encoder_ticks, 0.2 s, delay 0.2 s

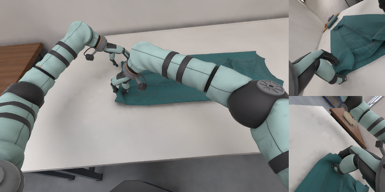R joints 97 2 -72 54 117 -65 -19, 468 237 833, 1 -1 -100, -19 98 -1, 0, tips 14 37 102, 19 49 105, 4 49 105. L joints 55 56 -23 70 118 -83 -27, 627 308 836, 6 -9 -99, -51 85 -11, 42, tips 12 -12 105, 18 -67 105, 3 -67 105. Torso joints 165. Base. Head 18 42. Camera 190 28 1268, 53 23 -81, 30 -95 -7
3153,2066,1231,2667,3382,1311,1837,0,14,37,102,19,49,105,4,49,105,2672,2683,1787,2850,3386,1103,1746,42,12,-12,105,18,-67,105,3,-67,105,165,0,0,2048,2253,2526

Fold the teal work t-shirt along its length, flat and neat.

3153,2067,1231,2666,3383,1311,1836,0,16,56,91,17,32,96,4,41,101,2635,2698,1834,2870,3433,1118,1714,42,13,-12,104,18,-67,105,4,-67,105,165,0,0,2048,2253,2526
